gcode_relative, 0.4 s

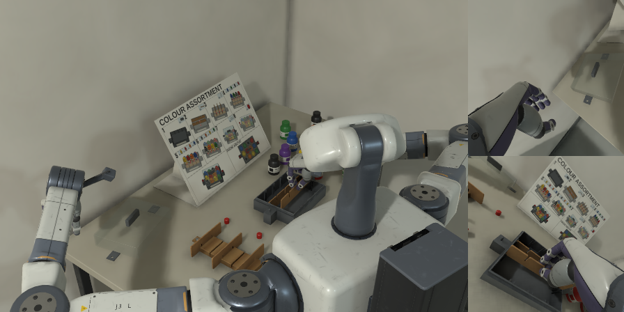R 552 -289 855, 16 1 -99, 92 35 15, 0, tips 15 40 123, 24 51 125, 6 51 125, -9 40 60, -20 38 55. L 615 370 972, 0 0 -100, -100 0 0, 30, tips 15 -24 124, 21 -69 126, 4 -69 125, -12 -70 122, -28 -72 109. Base. Camera -460 574 1833, 71 -45 -55, -54 -84 -2

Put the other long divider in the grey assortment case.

T1 G91 G1 X0.4 Y-2.7 Z-10.3 A1.8 B0.5 C0.0 S0.0
